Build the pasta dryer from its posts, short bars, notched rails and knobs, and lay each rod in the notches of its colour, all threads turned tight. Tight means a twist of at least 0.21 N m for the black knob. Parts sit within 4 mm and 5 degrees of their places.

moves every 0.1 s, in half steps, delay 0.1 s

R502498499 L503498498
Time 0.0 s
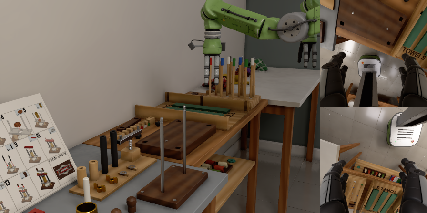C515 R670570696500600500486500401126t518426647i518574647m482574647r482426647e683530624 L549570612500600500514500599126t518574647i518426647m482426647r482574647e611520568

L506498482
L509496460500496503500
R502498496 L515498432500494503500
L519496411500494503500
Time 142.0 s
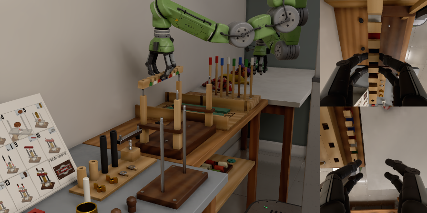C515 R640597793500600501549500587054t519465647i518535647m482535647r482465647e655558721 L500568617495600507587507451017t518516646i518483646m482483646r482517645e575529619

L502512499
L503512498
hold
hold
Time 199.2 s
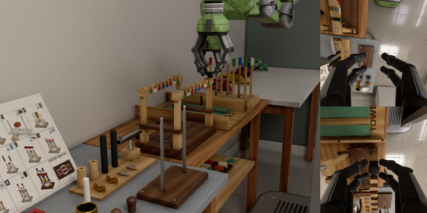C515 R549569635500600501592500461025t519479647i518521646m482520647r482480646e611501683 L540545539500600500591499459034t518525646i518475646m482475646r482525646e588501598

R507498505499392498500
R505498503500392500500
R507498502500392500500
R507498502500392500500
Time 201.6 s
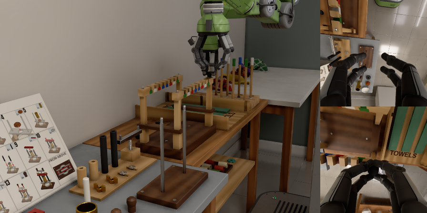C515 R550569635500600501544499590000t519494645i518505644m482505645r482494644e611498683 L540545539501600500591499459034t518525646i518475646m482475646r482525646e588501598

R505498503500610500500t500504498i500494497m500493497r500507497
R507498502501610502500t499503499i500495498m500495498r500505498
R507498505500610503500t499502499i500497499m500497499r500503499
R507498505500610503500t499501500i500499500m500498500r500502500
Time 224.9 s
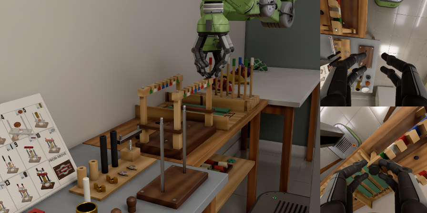C515 R549570635500600501409500458027t518477647i518520647m482520646r482477646e611502683 L540545539501600500591499459034t518525646i518475646m482475646r482525646e588501598

R505494503499396498500t500503500r500503500
R507500505500394497500r500503500
R504496502500392500500
R507496502500392500500
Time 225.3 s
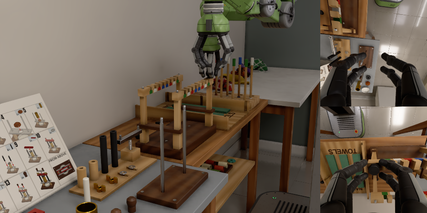C515 R550570636501600501459501409025t518479647i518520647m482520646r482479646e611501683 L540545539501600500591499459034t518525646i518475646m482475646r482525646e588501598

R508498504500392500500
R507496505500392500500
R507498505502392499500
R505496503500394497500
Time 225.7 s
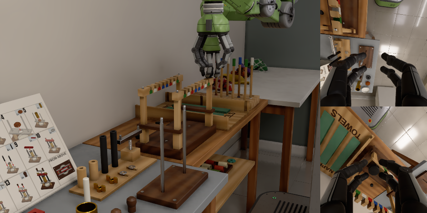C515 R550570635500600501536501407025t518479647i518520647m482520646r482479646e611502683 L540545539501600500591499459034t518525646i518475646m482475646r482525646e588501598

R507498502499394498500e500494497
R507498502500394500500
R505498503500392500500
R505494503499392498500
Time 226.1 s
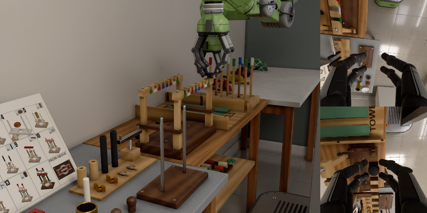C515 R550570635500600501591500459025t518479647i518520647m482520646r482479646e611500682 L540545539501600500591499459034t518525646i518475646m482475646r482525646e588501598

R507498505500392500500
R508498504500392500500
R507498502500394500500
R505498503499392498500
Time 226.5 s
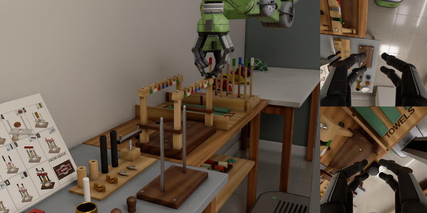C515 R550570635500600501593499536025t518479647i518520647m482520646r482479646e611498682 L540545539501600500591499459034t518525646i518475646m482475646r482525646e588501598

R505496503499392498500
R507496505500392500500
R507498502500394500500
R507498502500394500500
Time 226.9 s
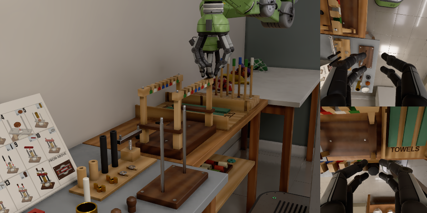C515 R549569635500600501541499591025t518479647i518520647m482520646r482479646e610495682 L540545539501600500591499459034t518525646i518475646m482475646r482525646e588501598

R505496503500394500500
R507498505500392500500t500503500i500498500m500498500r500502500
R505496503499392498500t500505498i500494498m500494498r500506498
R505496503499392498500t500503500i500497500m500498500r500502500
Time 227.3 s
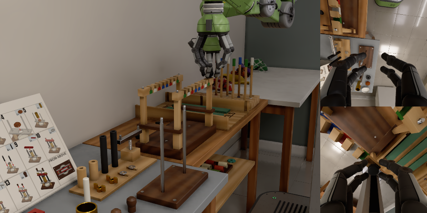C515 R550570635500600501464499593024t518480647i518520647m482520646r482480646e610490682 L540545539500600500591499459034t518525646i518475646m482475646r482525646e588501598

R507498505500392500500t500502499i500497499m500498499r500502499
R508498504500402500500t500508497i500489496m500490496r500511496
R507496502500442500500t500502501i500499501m500499501r500501501
Rt500502502i500499502m500499502r500501502
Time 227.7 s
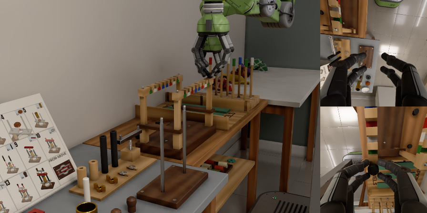C515 R550569635500600501410499543012t518485645i518514645m482515645r482485645e609486681 L540545539501600500591499459034t518525646i518475646m482475646r482525646e588501598

R507498505500500500500t500501502i500500503m500501503r500499503
R507498505500516500500t500505500i500496501m500497501r500503501
R505498503500554500500t500506500i500494500m500495500r500505500
R507498502500588500500t500505500i500494500m500494500r500506500
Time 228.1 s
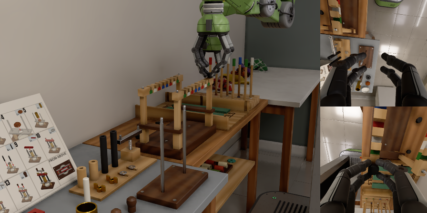C515 R550570635500600501408500539007t518489647i518512647m482513647r482487647e609486681 L540545539501600500591499459034t518525646i518475646m482475646r482525646e588501598

R508498504501606502500t500505500i500494500m500494500r500506500
R507498505500610503500m500499500r500505500
R507498505500610503500t500509496i500487494m500487494r500512494
R507498505501608502500t500521489i500471483m500471484r500528484
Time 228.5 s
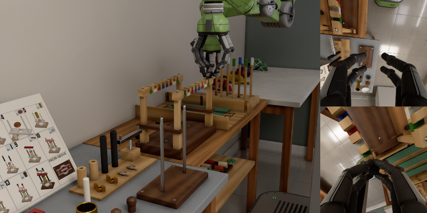C515 R550569635500600501455499590000t519493648i518507648m482510648r482492648e610493682 L540545539501600500591499459034t518525646i518475646m482475646r482525646e588501598

R505498503501608502500t500529481i500461471m500461473r500537473
R507496502500608503500i500461471
R508496504500608503500
R508496504498610501500
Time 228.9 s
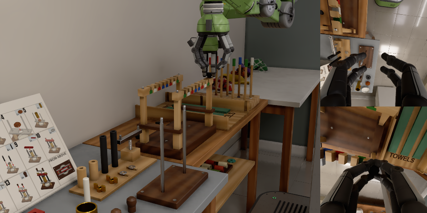C515 R549570635500600502532498595000t519496646i518505647m482505646r482495646e610498682 L540545539501600500591499459034t518525646i518475646m482475646r482525646e588501598

R507496505498610501500e500508500
R505496503501608502500
R505496503501610502500
R505496503500610500500
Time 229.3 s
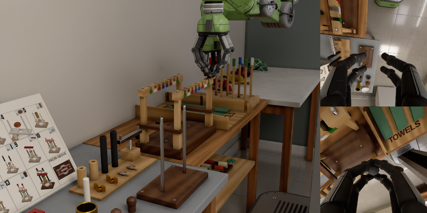C515 R550570635500600501590499543000t519496646i518505647m482505646r482496646e611500682 L540545539501600500591499459034t518525646i518475646m482475646r482525646e588501598

R507496505498608501500
R507496505500608503500
R508496504501610502500
R507496502501610502500
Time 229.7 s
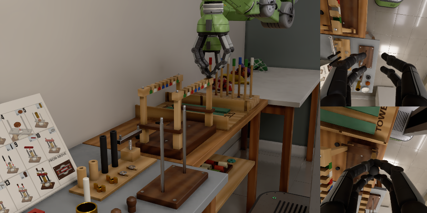C515 R549570635500600501594500466000t519496646i518505647m482505646r482496645e611502683 L540545539501600500591499459034t518525646i518475646m482475646r482525646e588501598

R505496503501610502500
R507496505498610501500
R507496505498610501500
R507498505500610503500i500462472r500534475
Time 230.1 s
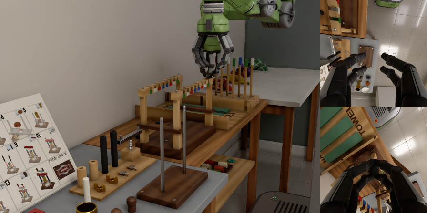C515 R550570635500600501541501409000t519496646i518505647m482506646r482497645e611501682 L540545539501600500591499459034t518525646i518475646m482475646r482525646e588501598

R505498503501610502500
R507498505501610502500
R507498505500610500500
R507498505498600501500
